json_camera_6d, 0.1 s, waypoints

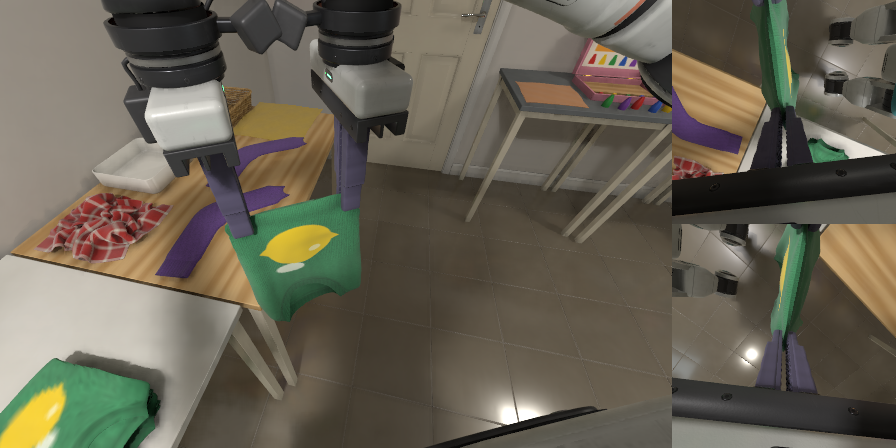R 16 -36 359, 0 68 73, -35 -69 64, 6. L -116 -2 328, 0 68 73, 34 68 -64, 7. Base. Head -12 47. Camera 536, 0 -68 -73
{"right": {"position": [0.016, -0.036, 0.359], "rotation": [-0.937, 0.253, -0.239, -0.349, -0.685, 0.639], "gripper": 0.006}, "left": {"position": [-0.116, -0.002, 0.328], "rotation": [0.939, -0.253, 0.234, 0.345, 0.684, -0.643], "gripper": 0.007}, "base": [0.000, 0.000, 0.000], "head": [-0.210, 0.821]}

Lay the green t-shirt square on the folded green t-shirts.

{"right": {"position": [0.016, -0.036, 0.357], "rotation": [-0.939, 0.247, -0.240, -0.344, -0.689, 0.638], "gripper": 0.000}, "left": {"position": [-0.116, -0.002, 0.326], "rotation": [0.939, -0.253, 0.233, 0.344, 0.688, -0.639], "gripper": 0.007}, "base": [-0.001, 0.000, 0.005], "head": [-0.211, 0.820]}
